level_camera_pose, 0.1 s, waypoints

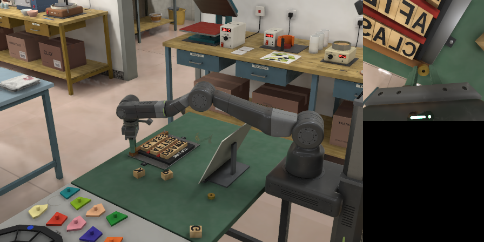R -249 984 1758, 0 100 0, -7 0 -100, 28. Base. Camera 1024, -1 43 90, 100 2 0
R438746690500600500493500400028 B500500500

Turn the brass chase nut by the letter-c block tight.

R438746690500600500494500400035
